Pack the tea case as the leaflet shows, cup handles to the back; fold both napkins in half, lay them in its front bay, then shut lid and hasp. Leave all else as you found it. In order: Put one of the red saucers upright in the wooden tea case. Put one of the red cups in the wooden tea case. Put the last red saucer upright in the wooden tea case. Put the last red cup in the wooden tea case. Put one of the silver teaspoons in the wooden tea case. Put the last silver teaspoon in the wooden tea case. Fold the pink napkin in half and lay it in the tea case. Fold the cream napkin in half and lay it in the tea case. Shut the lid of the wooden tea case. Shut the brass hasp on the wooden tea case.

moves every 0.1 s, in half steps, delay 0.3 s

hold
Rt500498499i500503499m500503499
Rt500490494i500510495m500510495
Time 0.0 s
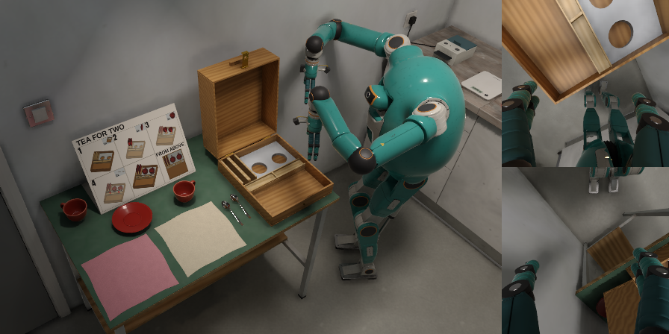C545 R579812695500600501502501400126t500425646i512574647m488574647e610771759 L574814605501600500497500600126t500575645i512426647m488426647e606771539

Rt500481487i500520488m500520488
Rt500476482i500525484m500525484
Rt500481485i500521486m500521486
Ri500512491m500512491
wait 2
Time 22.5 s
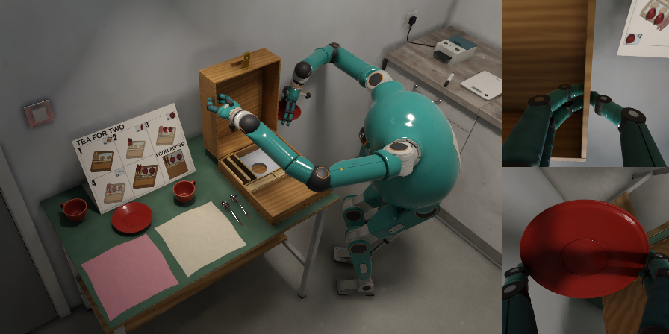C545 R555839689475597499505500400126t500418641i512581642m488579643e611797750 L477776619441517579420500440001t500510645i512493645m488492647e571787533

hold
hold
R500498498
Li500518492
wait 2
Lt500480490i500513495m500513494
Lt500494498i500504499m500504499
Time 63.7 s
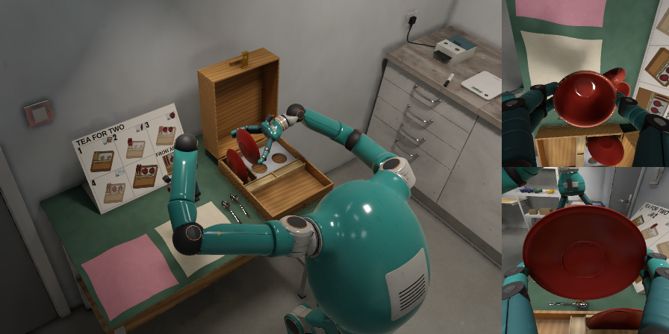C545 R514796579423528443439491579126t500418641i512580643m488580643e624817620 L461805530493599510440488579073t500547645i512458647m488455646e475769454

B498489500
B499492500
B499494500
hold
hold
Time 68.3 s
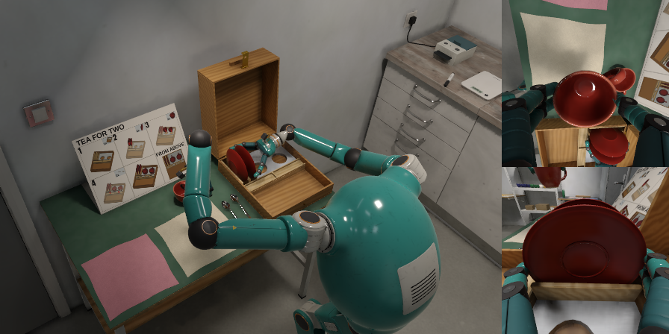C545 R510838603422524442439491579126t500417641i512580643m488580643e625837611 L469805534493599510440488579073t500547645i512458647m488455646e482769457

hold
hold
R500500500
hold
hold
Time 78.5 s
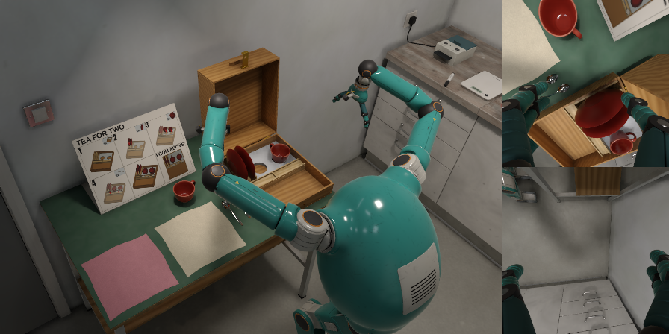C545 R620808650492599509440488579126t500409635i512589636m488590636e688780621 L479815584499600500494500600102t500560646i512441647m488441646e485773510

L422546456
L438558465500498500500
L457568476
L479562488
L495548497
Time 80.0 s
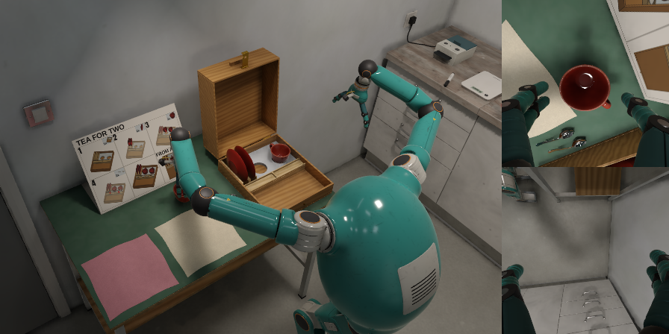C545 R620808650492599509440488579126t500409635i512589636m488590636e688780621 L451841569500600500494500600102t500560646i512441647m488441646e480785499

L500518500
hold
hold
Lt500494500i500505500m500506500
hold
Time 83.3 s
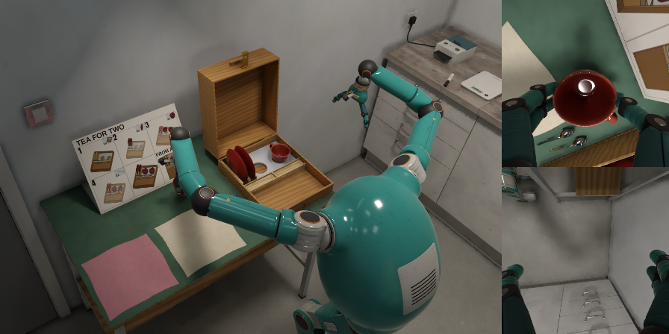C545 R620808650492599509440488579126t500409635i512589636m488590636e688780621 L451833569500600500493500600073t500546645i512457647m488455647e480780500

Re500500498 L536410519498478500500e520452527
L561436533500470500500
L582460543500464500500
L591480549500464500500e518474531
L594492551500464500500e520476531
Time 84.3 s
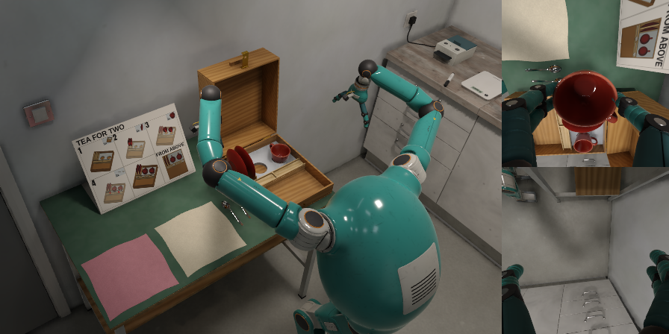C545 R620808650492599509440488579126t500409635i512589636m488590636e688780621 L482803586499600499443500582073t500546645i512457647m488455647e490764516

L594504551500466500500
L594504551502466500500
L591508549502464500500
L582530545500464500500
L571552541500464500500
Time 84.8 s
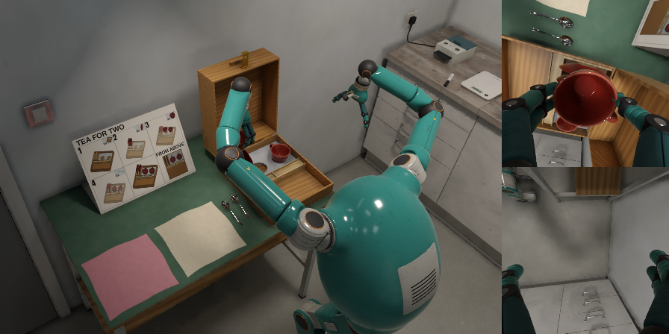C545 R620808650493599509440488579126t500409635i512589636m488590636e688780621 L508804601500600500420500560073t500546645i512457647m488455647e501763530

L544578526502470500500
L518594511502478498500
L502598502500484498500
L498590500500490500500
L500572500502494500500
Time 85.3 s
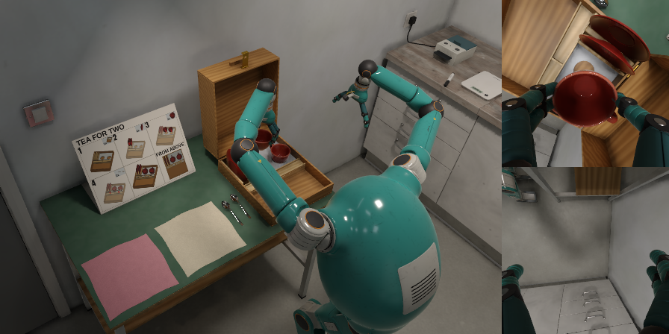C545 R620808650492599509440488579126t500409635i512589636m488590636e688780621 L527818611500600500405500532073t500546645i512457647m488455647e507771539

L500554500
L500528498500500500500
L500508498
hold
hold
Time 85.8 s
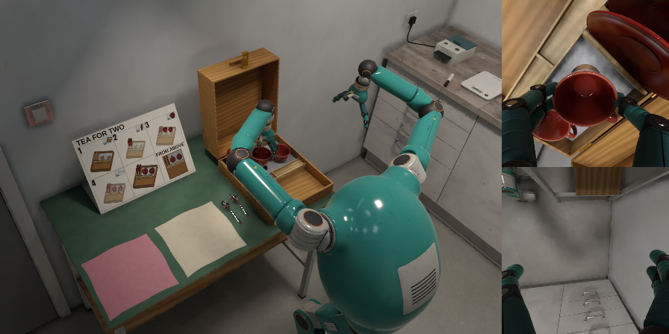C545 R620808650492599509440488579126t500409635i512589636m488590636e688780621 L527839611500600500403500525073t500546645i512457647m488455647e505780539

L502510498
L502522498502500498500
L502526498
L500520500
L500512500
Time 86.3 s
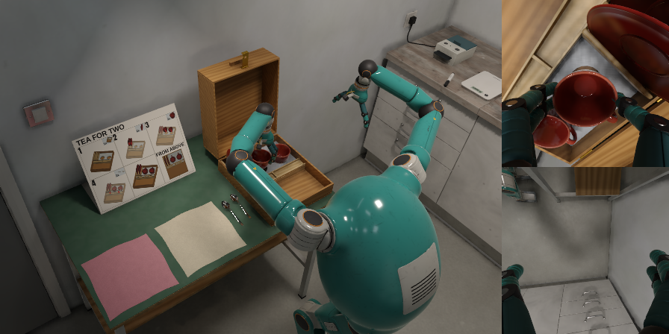C545 R620808650492599509440488579126t500409635i512589636m488590636e688780621 L527842610501600500403501525073t500546645i512457647m488455647e504781539

hold
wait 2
L500504500
L500508500
L500510500
L500510500
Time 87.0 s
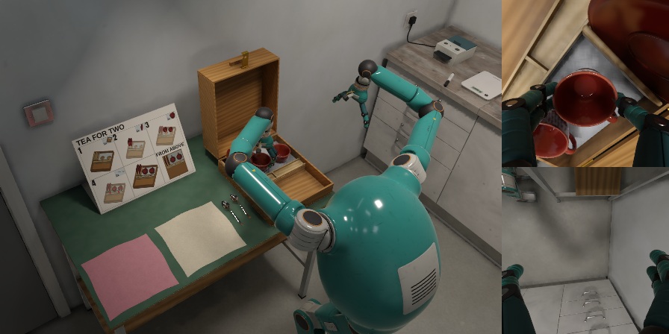C545 R620808650492599509440488579126t500409635i512589636m488590636e688780621 L527845610501600500403501525073t500546645i512457647m488455647e504783539

L500498500
hold
hold
hold
hold
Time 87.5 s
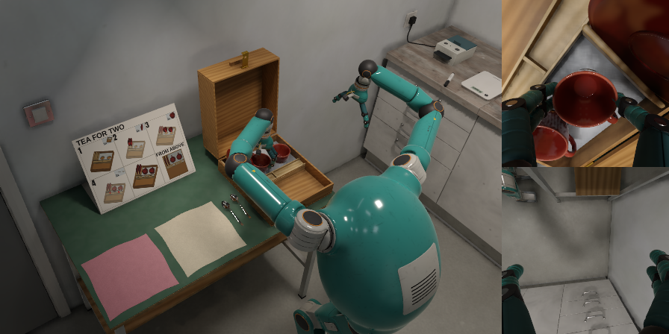C545 R620808650492599509440488579126t500409635i512589636m488590636e688780621 L527845610501600500403501525073t500546645i512458647m488455647e504783539

hold
L500500500t500494500i500506500m500506500
Lt500499500i500501500m500501500
Lt500501500i500499500m500499500
Lt500502500i500497500m500497500
Lt500503500i500496500m500496500
Lt500506500i500492500m500494500
Lt500508500i500491500m500493500
Lt500505500m500495500
hold
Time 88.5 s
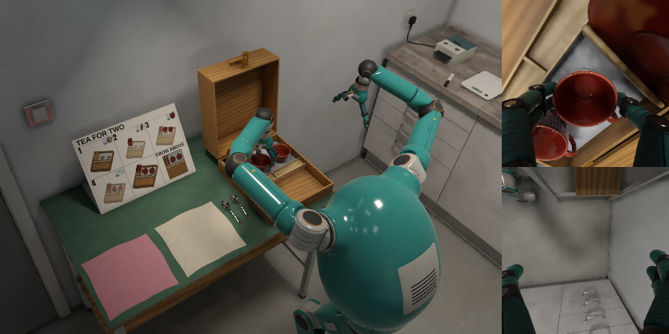C545 R620808650492599509440488579126t500409635i512589636m488590636e688780621 L527846610501600500403501525080t500549645i512454647m488452647e504783539

hold
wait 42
L500478500
L502454500
L503438495
L508432488
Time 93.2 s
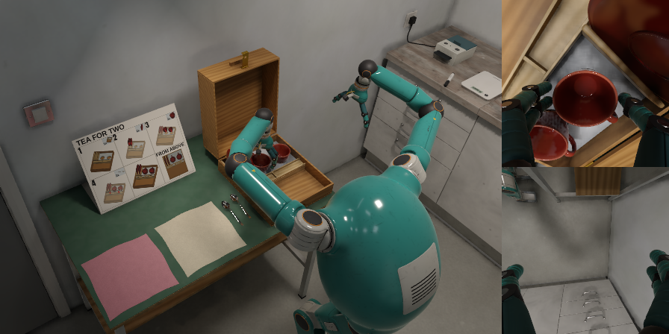C545 R620808650492599509440488579126t500409635i512589636m488590636e688780621 L527845610501600500403501525092t500555645i512446647m488446647e504783539

L516422478
L524414469
L529412462
L531420459
L524436467
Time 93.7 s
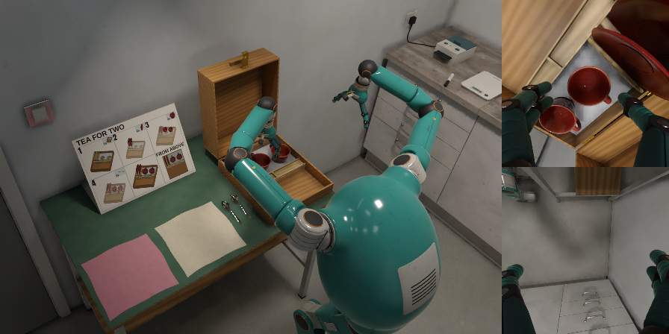C545 R620808650492599509440488579126t500409635i512589636m488590636e688780621 L530826607501600501403501525092t500555645i512446647m488446647e503772536

L516456477
L508478488
L504494497
hold
hold
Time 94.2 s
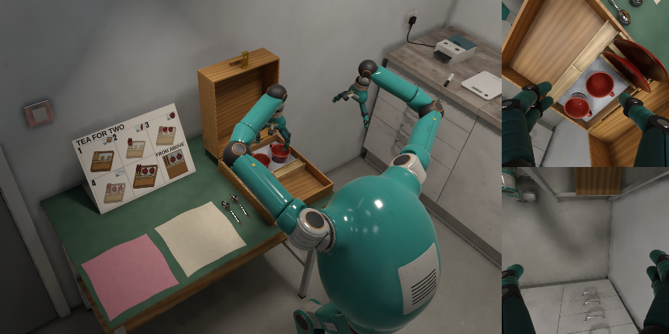C545 R620808650492599509440488579126t500409635i512589636m488590636e688780621 L536808599501600501403501525092t500555645i512446647m488446647e502764533

hold
Lt500503501i500497500m500497500
Lt500510502i500490501m500490501
Lt500514501i500488501m500488501
Lt500517499i500487500m500487500
Li500488499m500488499
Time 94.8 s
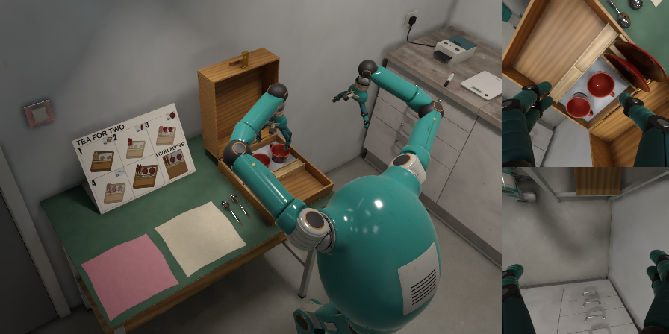C545 R620808650492599509440488579126t500409635i512589636m488590636e688780621 L536808599501600500403501525099t500558646i512443647m488443647e503764533

Li500492499
Lt500502500
hold
L497502496500498500500t500494500i500505500m500504500
L488512482500488500500t500487500i500512500m500512500
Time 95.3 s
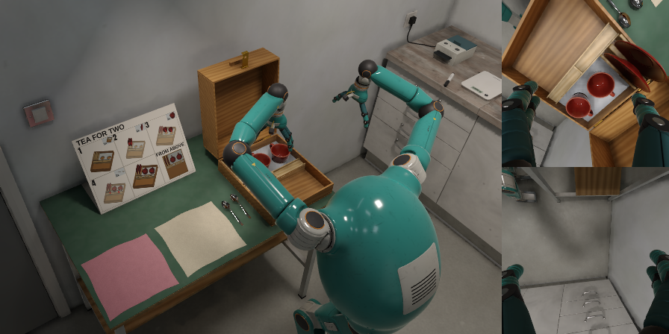C545 R620808650492599509440488579126t500409635i512589636m488590636e688780621 L536808599501600500403501525126t500575645i512426646m488426647e503764533

L476524462500476500500i500512500m500512500
L463536438500464500500t500490500i500511500m500511500
L454544423500458500500t500493500i500511500m500511500
L449546416498458500500t500494500i500511500m500511500
L448540412498462500500t500495500i500511500m500511500
L448532410500466500500t500494500i500511499m500511500
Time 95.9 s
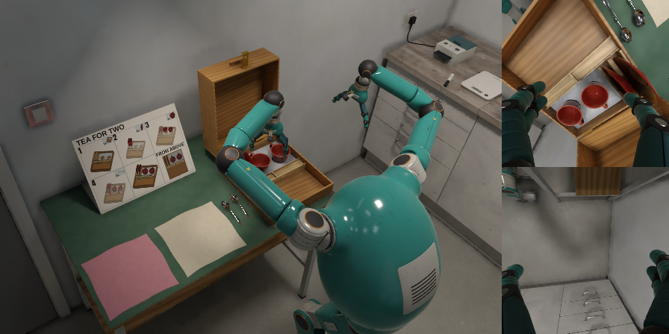C545 R620808650492599509440488579126t500409635i512589636m488590636e688780621 L530814588501600501400501504105t500561646i512440647m488440647e492767521

L448526410500466498500t500493499i500511494m500511495
L448532410498464498500t500492499i500512490m500511491e472502401
L451542416498462500500t500492499i500513485m500513485e479504402
L457560427498462500500t500491496i500512489m500511488e485512415
L464578440498462500500t500491493i500511493m500511492
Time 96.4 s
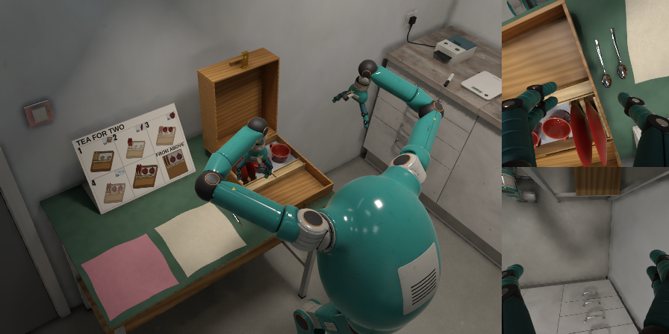C545 R620808650492599509440488579126t500409635i512589636m488590636e688780621 L516824563500600501405501468077t500552646i512458644m488457645e481769494

L473588456500470500500t500491490i500510498m500510497
L482584473500482500500t500488487i500512499m500510499
L491572487500492500500t500489491i500505500m500511500
L497554496t500491495i500505500m500505500
L500530500t500494498i500504500m500505500
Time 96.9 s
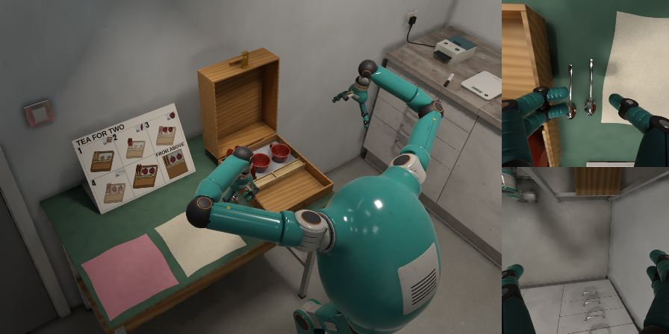C545 R620808650492599509440488579126t500409635i512589636m488590636e688780621 L506844546500600500420500440046t500538637i512475631m488474631e478776477

L502510500500500500500t500495500
Lt500492500
L500498500i500501500
Lt500494500
Lt500500499
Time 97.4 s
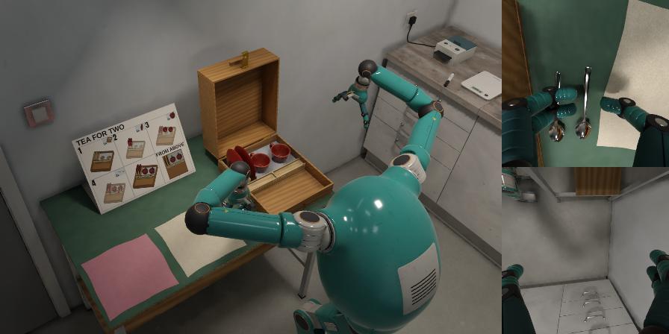C545 R620808650492599509440488579126t500409635i512589636m488590636e688780621 L505854545500600500422500438026t500525630i512483631m488483631e477779478

Lt500499499i500502499m500502499
L498500502t500498500i500499500m500500499
Li500499500m500499500
L500500500i500499500m500499500
hold
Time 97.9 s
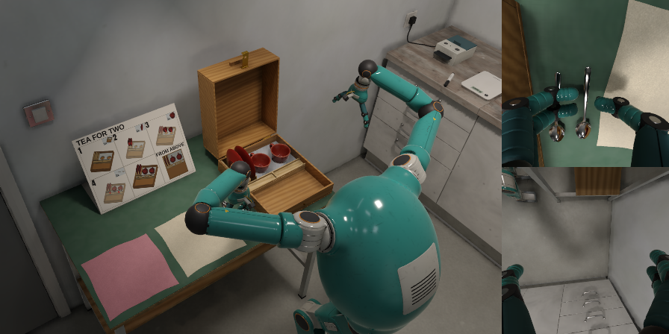C545 R620808650492599509440488579126t500409635i512589636m488590636e688780621 L505854545500600500422500438019t500520629i512484630m488484630e477779478

hold
L500502500
L500506500
L498510500
L498512500
L500512500
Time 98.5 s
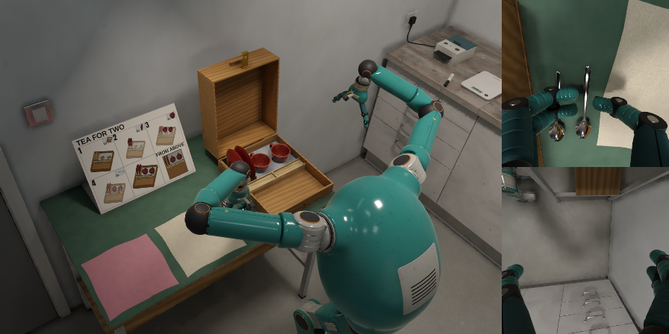C545 R620808650492599509440488579126t500409635i512589636m488590636e688780621 L505854545500600500422500438018t500518630i512483630m488483630e477779478

L500512498
L498512498500502500500
L498510500
L498510500
L498510500
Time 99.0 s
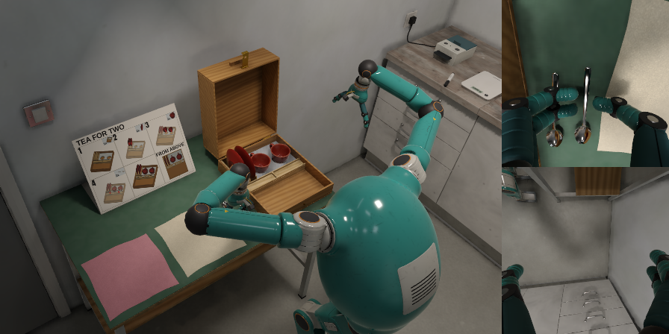C545 R620808650492599509440488579126t500409635i512589636m488590636e688780621 L505857545500600500421500438018t500518630i512483630m488483630e477780478

L500512500
L500512500
L498512500
L498510500
L500500500
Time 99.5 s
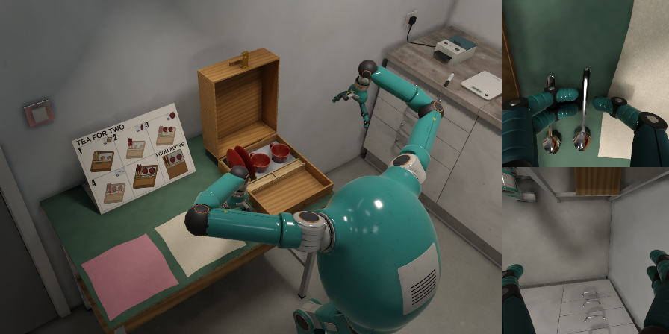C545 R620808650492599509440488579126t500409635i512589636m488590636e688780621 L505860545500600500421500439018t500518630i512483630m488483630e477782479

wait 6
Lt500501500
Lt500496500i500504500m500504500
Lt500495500
Li500504500m500504500
Lt500496500i500505500m500505500
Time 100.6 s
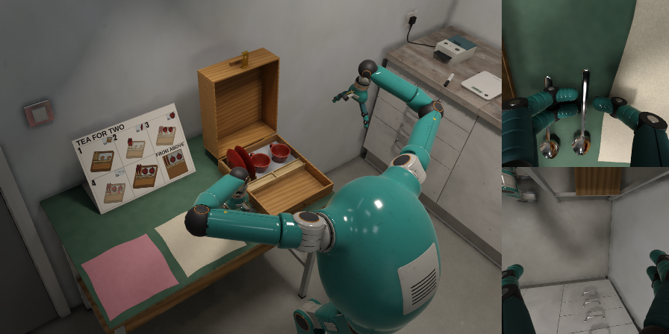C545 R620808650492599509440488579126t500409635i512589636m488590636e688780621 L504861545500600500421500439017t500517629i512484630m488484630e477782479

Lt500497500
Lt500497500i500504500m500505500
Lt500497500i500505500m500505500
L500500500t500501500i500501500m500500499
L500500500t500499498i500501499m500501499
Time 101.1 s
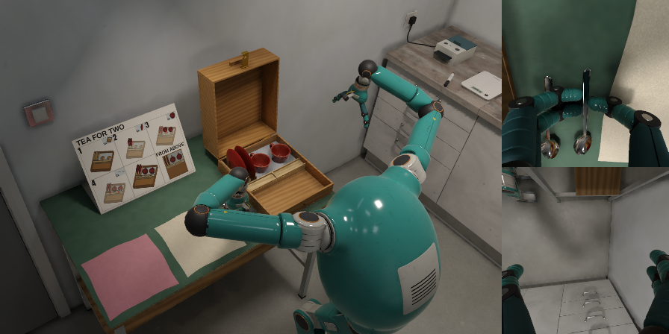C545 R620808650492599509440488579126t500409635i512589636m488590636e688780621 L504861545500600500421500439005t500511630i512490630m488490630e477782479

Lt500497497i500501498m500501498
hold
Li500503499m500503499
Lt500498500i500502500m500502500
hold
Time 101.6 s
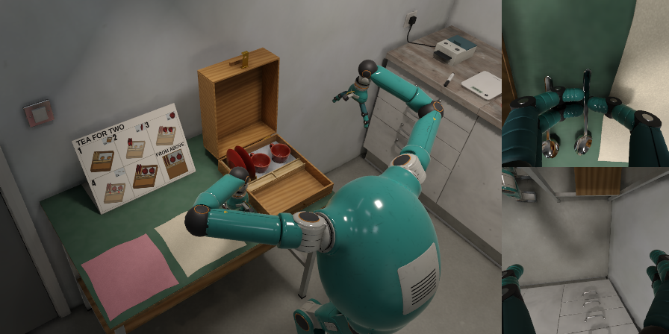C545 R620808650492599509440488579126t500409635i512589636m488590636e688780621 L504861545500600500421500439003t500511628i512490630m488491630e477782479

L502502500i500502499m500502499
hold
hold
L500490500
L500476500
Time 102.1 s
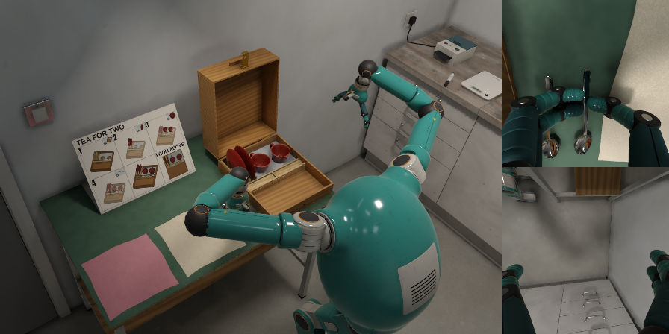C545 R620808650492599509440488579126t500409635i512589636m488590636e688780621 L504861545500600500421500439003t500511629i512491630m488491630e477782479

L500464500
L504456499500502500500t500497498i500503499m500502499
L514438499500510500500
L529424500500520502500i500502500
L545418503498532502500t500496498
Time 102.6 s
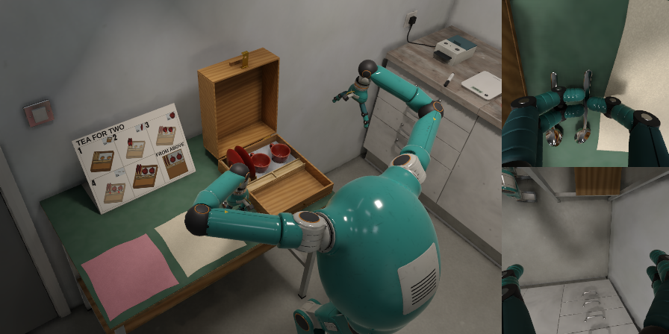C545 R620808650492599509440488579126t500409635i512589636m488590636e688780621 L505853545500600500421500439002t500511629i512492629m488492630e477779477

L560418504498542502500
L569422511499548504500e509462545
L573432518499550504500
L580450535501552504500
L583470551500552502500
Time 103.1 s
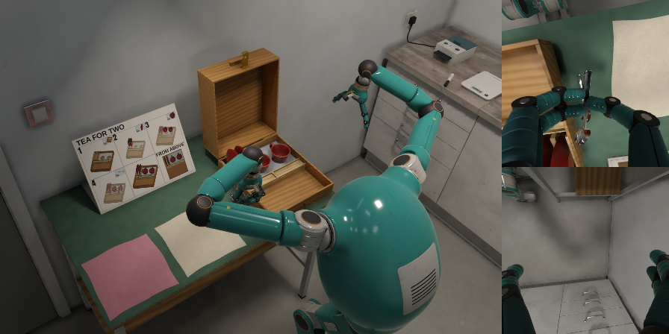C545 R620808650492599509440488579126t500409635i512589636m488590636e688780621 L518832547497600501405498468002t500510630i512492630m488492630e479771484

L582484563498550502500
L577494570501550504500
L572504577501550504500
L567510581500550502500e553506593
L556518587500552502500e553510581
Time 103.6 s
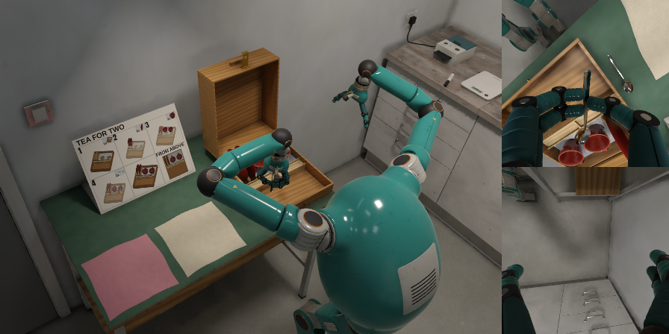C545 R620808650493599509440488579126t500409635i512589636m488590636e688780621 L540823561495600503402494517002t500510630i512492630m488492630e487768511

L544526591503554504500
L532536591503556504500
L518542590503556504500
L502548581503544504500
L491548567502528502500
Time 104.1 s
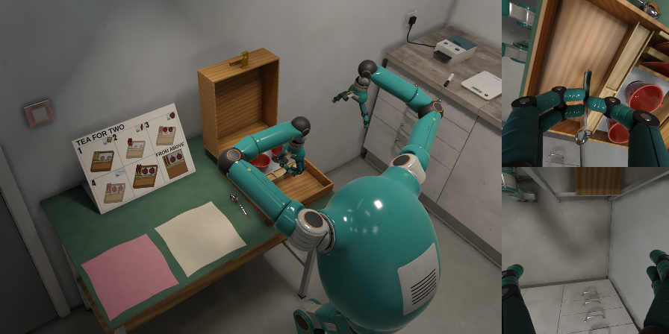C545 R620808650492599509440488579126t500409635i512589636m488590636e688780621 L555829586494600506423492563002t500510630i512492630m488492630e501773534

L483544550
L480538533502502500500
L485520517
hold
hold
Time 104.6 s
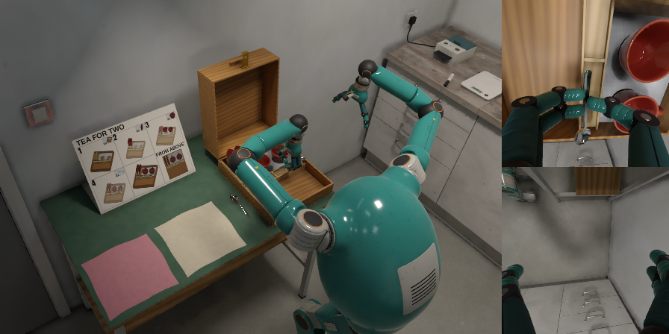C545 R620808650492599509440488579126t500409635i512589636m488590636e688780621 L553842602494600508440490579002t500510630i512492630m488492630e507781541

hold
L495512505
L493522507
L497522507t500496496m500501500
L501518504502500502500
